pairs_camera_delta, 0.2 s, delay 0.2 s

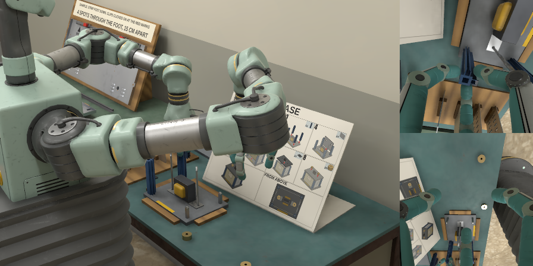R 113 74 1439, 3 91 42, -99 9 -12, 78, tips 0 -47 147, 41 23 147, -40 23 147. L -55 47 1820, 3 91 41, -13 41 -90, 22, tips 0 20 146, 16 -9 146, -16 -9 146. Base. Camera 909, -3 -91 -41

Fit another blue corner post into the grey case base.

R: position x=+0 y=+0 z=-1 grip=+1 thumb thumb_x=+0 thumb_y=+0 thumb_z=+0 index index_x=+1 index_y=+1 index_z=+0 middle middle_x=-1 middle_y=+1 middle_z=+0 | L: position x=-10 y=-80 z=+29 rotation rx=-0.6 ry=-23.4 rz=-10.5 grip=+12 thumb thumb_x=+0 thumb_y=+4 thumb_z=+0 index index_x=+5 index_y=-4 index_z=+0 middle middle_x=-5 middle_y=-3 middle_z=+1 | base forward=+0 left=+0 turn_left=+0.0
